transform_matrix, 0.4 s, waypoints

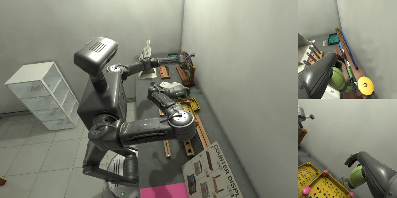R 454 86 286, 52 14 -84, 81 22 54, 39, tips 15 20 124, 23 74 125, 7 74 125, -10 40 66, -21 39 59. L 642 582 136, 48 -3 -87, 3 -100 5, 48, tips 15 -3 124, 14 -88 125, 6 -44 64, -10 -42 57, -22 -41 52. Base. Camera 244 -568 925, 0 72 -69, 99 -8 -8
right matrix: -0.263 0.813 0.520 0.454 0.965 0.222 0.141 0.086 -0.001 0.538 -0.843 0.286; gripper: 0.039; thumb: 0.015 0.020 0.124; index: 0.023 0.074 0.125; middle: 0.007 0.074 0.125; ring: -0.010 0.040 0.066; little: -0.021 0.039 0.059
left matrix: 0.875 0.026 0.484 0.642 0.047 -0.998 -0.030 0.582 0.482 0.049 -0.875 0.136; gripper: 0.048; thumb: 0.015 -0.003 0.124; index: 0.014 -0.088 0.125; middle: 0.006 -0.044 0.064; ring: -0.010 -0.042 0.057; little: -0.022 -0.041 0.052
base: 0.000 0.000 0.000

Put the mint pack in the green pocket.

right ring: -0.010 0.040 0.065
left matrix: 0.911 0.029 0.410 0.647 0.046 -0.998 -0.032 0.582 0.409 0.048 -0.911 0.129; gripper: 0.033; thumb: 0.014 -0.011 0.124; index: 0.015 -0.080 0.125; middle: 0.006 -0.045 0.064; little: -0.021 -0.041 0.052
